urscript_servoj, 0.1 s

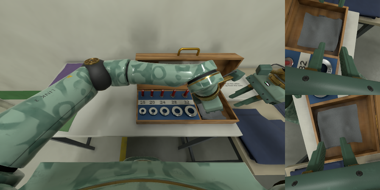R joints 103 93 -94 118 -103 97 -98, 364 -393 141, 4 33 -94, 100 2 5, 30. L joints 88 -15 -87 87 -131 68 -5, 343 -282 139, 6 -62 -79, -100 -1 -7, 30. Torso joints 314. Base. Head 0 54. Camera 148 0 480, 58 0 -81, 0 -100 0
servoj([1.7959, 1.6313, -1.6368, 2.0588, -1.7901, 1.6945, -1.7062]) # right
rq_move(186) # right
servoj([1.5385, -0.2602, -1.5248, 1.5251, -2.2837, 1.1944, -0.0890]) # left
rq_move(186) # left
set_torso([0.314])
set_base([0.000, 0.000, 0.0000])
set_head([0.0009, 0.9490])

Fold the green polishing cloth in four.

servoj([1.7999, 1.5987, -1.6205, 2.0277, -1.7956, 1.7672, -1.7192]) # right
servoj([1.5360, -0.2405, -1.4968, 1.5299, -2.2289, 1.2097, -0.1143]) # left
set_head([0.0023, 0.9489])
